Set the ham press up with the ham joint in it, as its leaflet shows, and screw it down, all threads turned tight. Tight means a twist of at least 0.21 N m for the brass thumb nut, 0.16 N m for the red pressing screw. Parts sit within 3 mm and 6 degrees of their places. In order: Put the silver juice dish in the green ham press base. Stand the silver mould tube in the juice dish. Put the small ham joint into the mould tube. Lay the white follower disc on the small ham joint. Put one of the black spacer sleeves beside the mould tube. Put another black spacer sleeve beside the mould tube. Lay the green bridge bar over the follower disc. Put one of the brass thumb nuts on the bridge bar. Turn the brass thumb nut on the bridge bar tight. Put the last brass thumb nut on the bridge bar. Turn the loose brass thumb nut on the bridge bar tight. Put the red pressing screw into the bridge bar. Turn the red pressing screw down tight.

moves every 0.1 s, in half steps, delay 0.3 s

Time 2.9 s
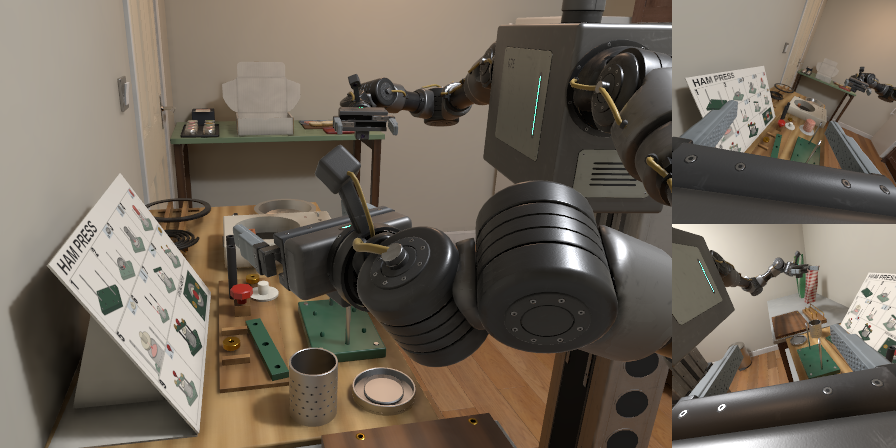C520 R518554541506507400400499494110e576553638 L489549381453507588588492548110e584559335

hold
B500500505
B500500519
L502500499 B500500538
L502500496 B500500555
R500498494 B500500564
L503500495 B500500565
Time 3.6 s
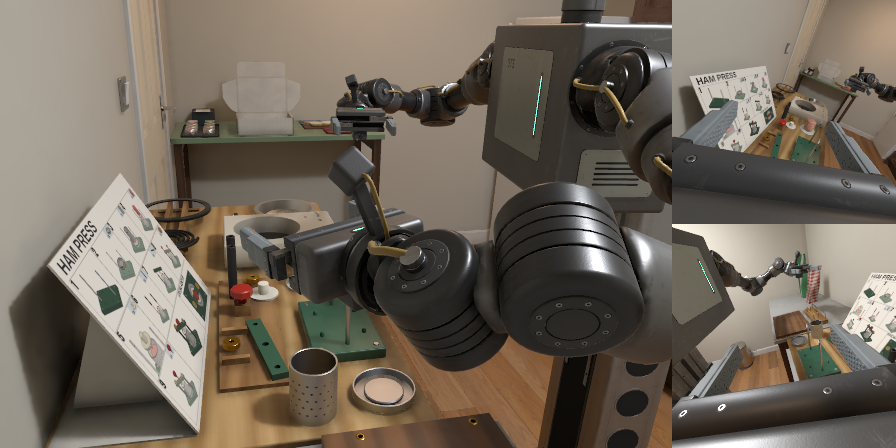C520 R515554537511507401401499489110e569553636 L495549376449507585585492552110e592559333

B500500559
B500500546
L498500504 B500500529
hold
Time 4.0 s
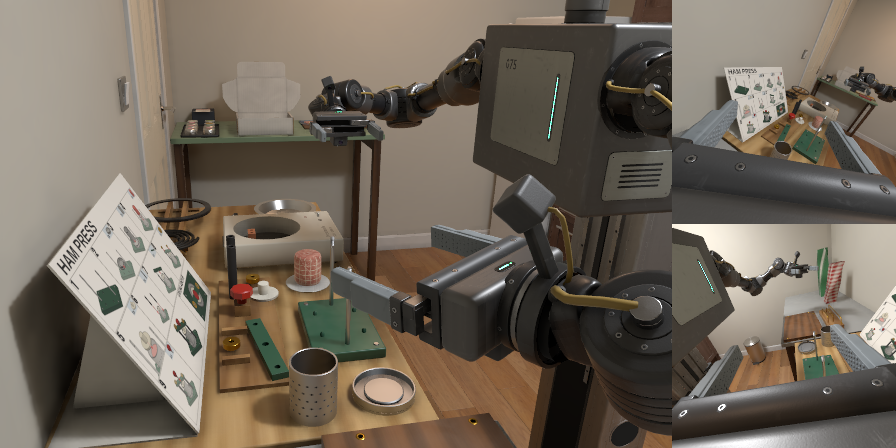C520 R509554520527507404404499473110e548554628 L514549357435506576576491565110e614559332

R498502504 L495500504
hold
hold
hold
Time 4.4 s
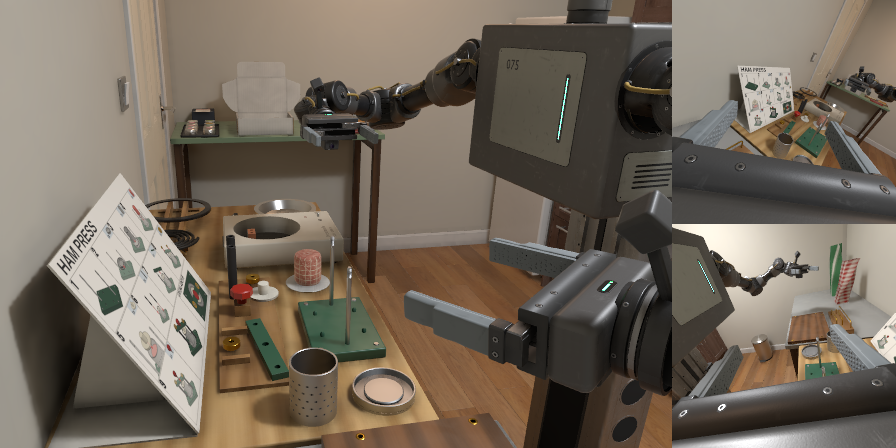C520 R506554512534507406406499466110e535554622 L524549351430507571571492570110e628559333

hold
hold
R500502497500500497500
R499504490500500494500
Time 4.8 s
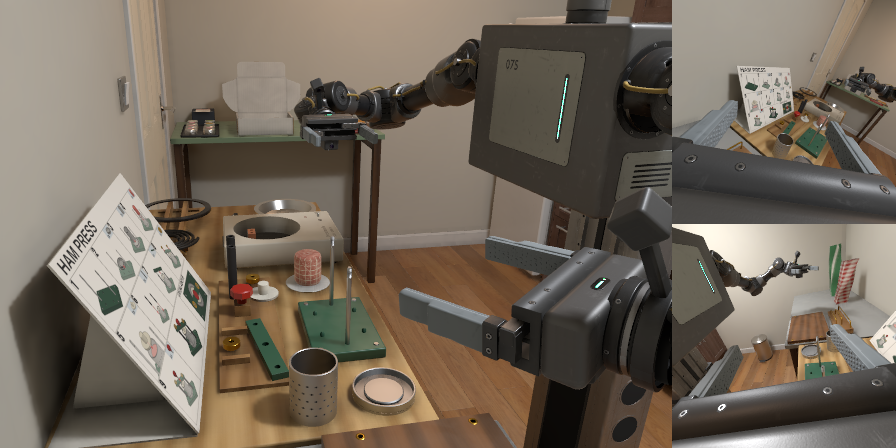C520 R506554513534507406406499466110e535553622 L523549351430507571571492570110e628559333

R497506479502502490500
R497508466504502486500
R496510453506502479500e475530471
R497512442506502473500e467534462
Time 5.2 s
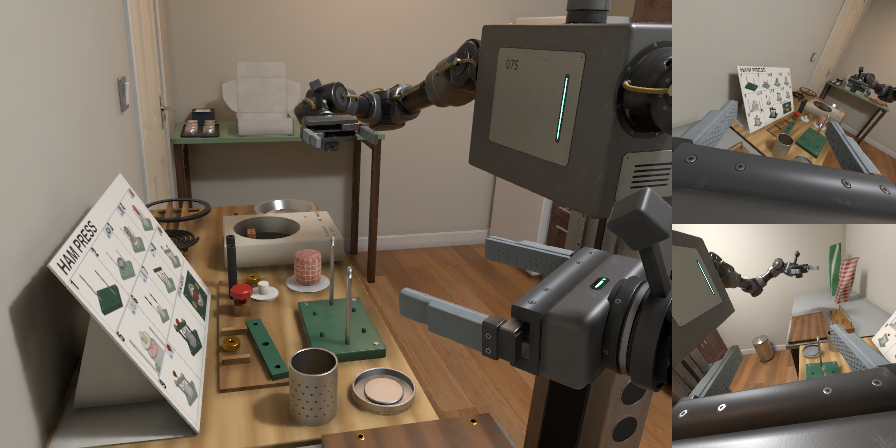C520 R506555511533506406406503467110e535555621 L523549351430507571571492570110e627559333

R499512429509502471500e459538453
R504512417512500468500e450542440
R510510403515498466500e441540427
R520508389518496463500e432536413
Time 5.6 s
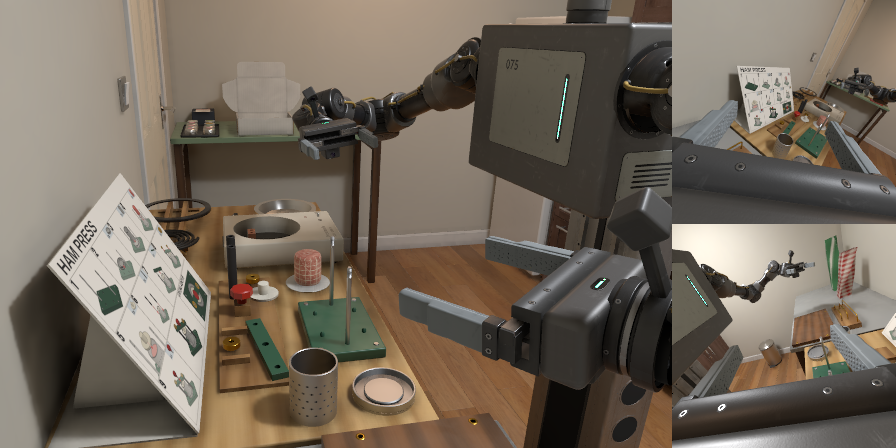C520 R506557501533505406407519468110e529562614 L523549351430507571571492570110e627559333

R529506379521494463500e424528402
R539504372528492465500e416516390
R552502366533490468500e409498378
R565504365537490473500e408482368
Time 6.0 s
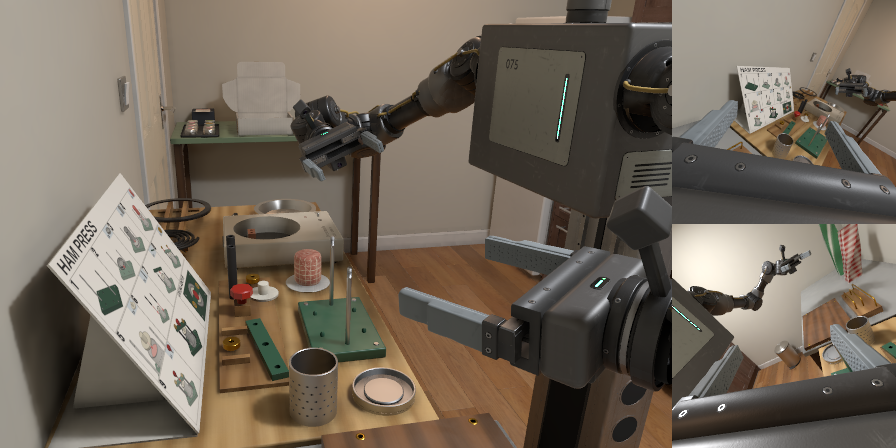C520 R509559480537507408416544469110e516569598 L523549351430507571571492570110e627559333

R576506369542492479500e410464361
R584512378548494485500e414444354
R589518389550496493500e422424348
R590528405551502500500e433408348
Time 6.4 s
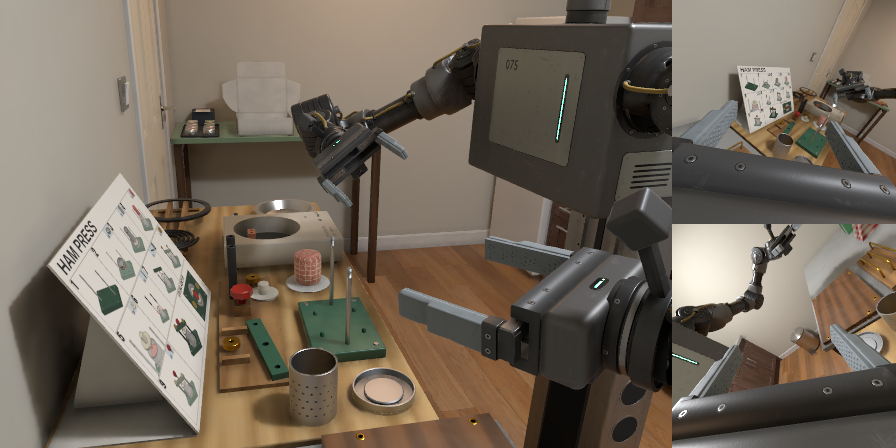C520 R521560455546520414428565477110e499567573 L523549351430507571571492570110e627559333

R582538420550506509500e447392346
R571548438548512519500e463380352
R551554452544516525500e481370357
R533556465539520532500e494366366
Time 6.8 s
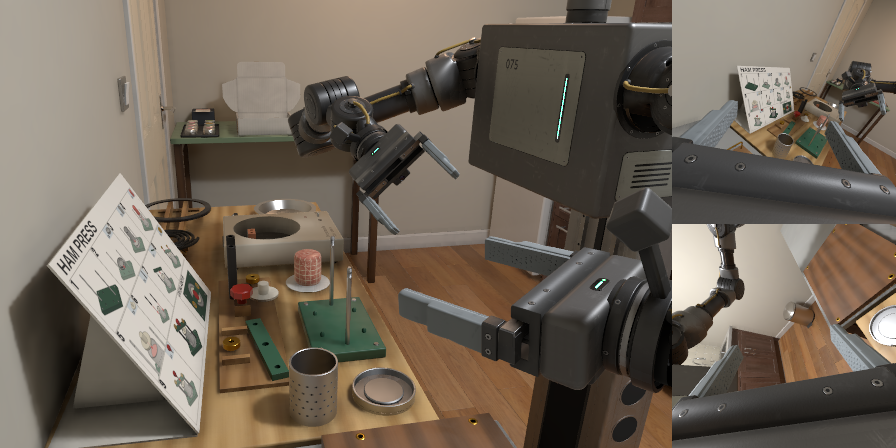C520 R535563437547543423430571496110e489556551 L523549351430507571571492570110e628559333

R513556478533524538500e514366371
R492550488526526541500e527368383
R475544493519526542500e539376393
R460534497513524542500e549386404
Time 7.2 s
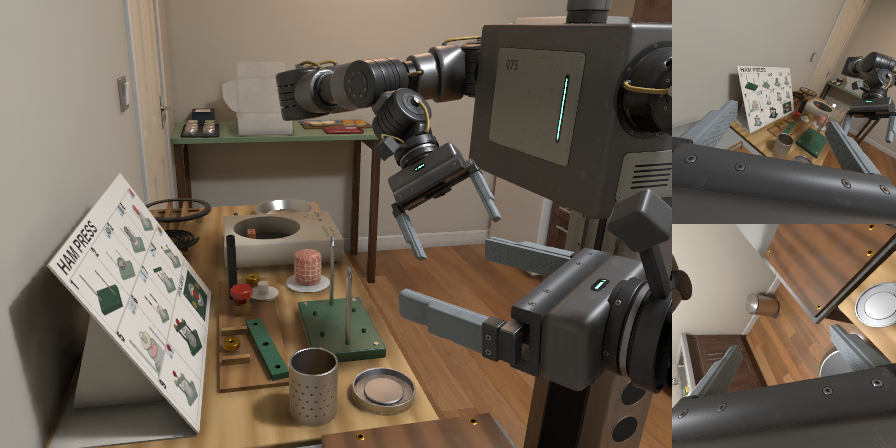C520 R545574428530570435420555523110e484533524 L523549351430507571571492570110e627559333

R450524501507522542500e557398413
R446512502502520541500e557408426
R445504501498518537500e559420434
R448498501497514532500e556434445
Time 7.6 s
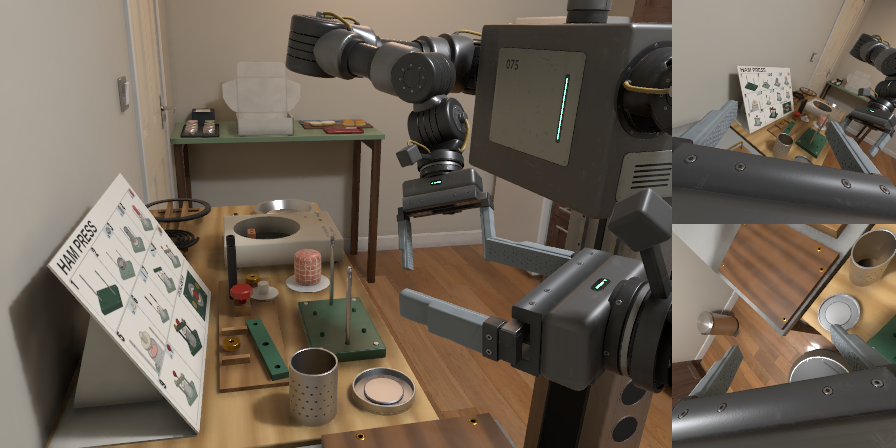C520 R540582427498581441414528542110e491510503 L523549351430507571571492570110e627559333

R452492503495512528500e551446455
R459488502496508525500e543456464
R467488502496506520500e537466473
R477492501498504513500e527476482
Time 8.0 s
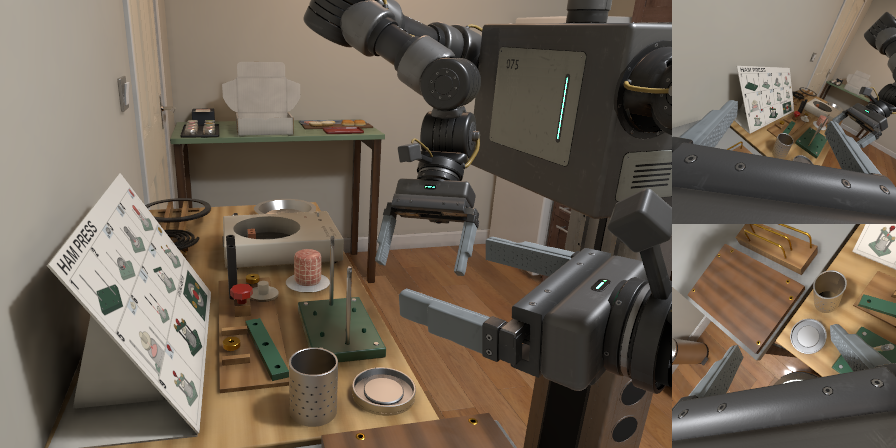C520 R528582427471576441415507552110e504492489 L523549351430507571571492570110e627559333

R489496502498502507500e515488490
hold
hold
hold
